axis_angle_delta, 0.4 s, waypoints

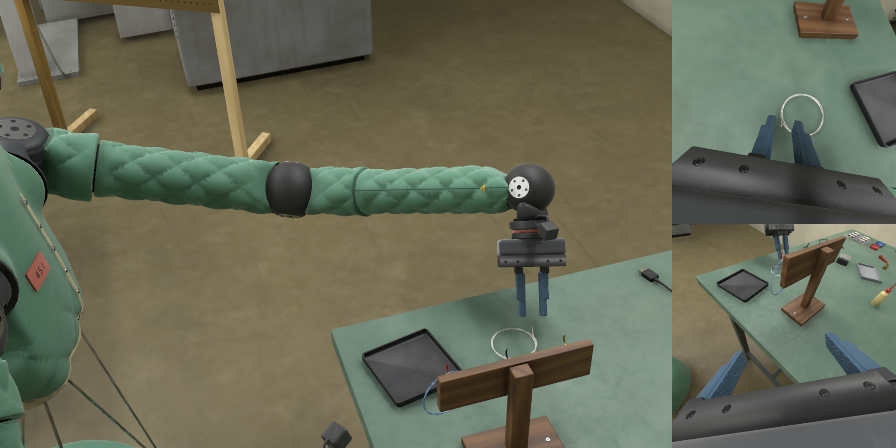R 678 -554 146, 56 59 -58, 82 -47 32, 110. L 991 -167 47, -10 -62 -78, -99 16 0, 24. Camera 617 -1241 1074, 4 80 -59, 99 -10 -8

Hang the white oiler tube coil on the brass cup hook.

right position: 0.0 0.0 0.0; rotation: 0.11 0.51 0.85 0.1
left position: -0.1 -0.8 -2.7; rotation: -0.19 -0.06 -0.98 1.1; gripper: 1.4
